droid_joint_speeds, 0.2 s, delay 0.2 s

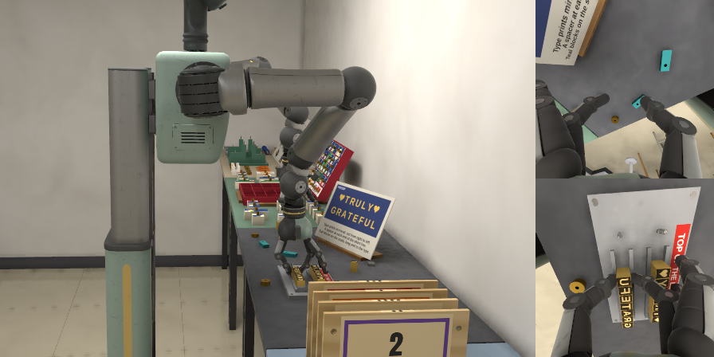R joints 96 0 -134 119 -48 -17 -159, 328 -28 41, 5 2 -100, 100 1 5, 15, tips 0 -18 144, 23 77 145, 0 14 146, -23 78 145. L joints 105 60 -128 133 -68 -14 -150, 362 298 127, 3 4 -100, -62 -79 -5, 44, tips 0 32 145, 23 -103 129, 0 -30 147, -23 -102 129. Torso joints 810. Base. Camera 52 -1687 611, 11 98 -19, 99 -11 2

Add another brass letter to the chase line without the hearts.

[0.01, 0.01, 0.02, 0.01, -0.02, 0.02, 0.05, 0.87, 0.000, 0.000, 0.000, 0.000, 0.000, 0.000, 0.000, 0.000, 0.000, 0.000, 0.000, 0.000, 0.00, 0.00, 0.00, 0.00, 0.00, 0.00, 0.00, 0.64, 0.000, 0.000, 0.000, 0.000, 0.000, 0.000, 0.000, 0.000, 0.000, 0.000, 0.000, 0.000, 0.000, 0.000, 0.000, 0.00]
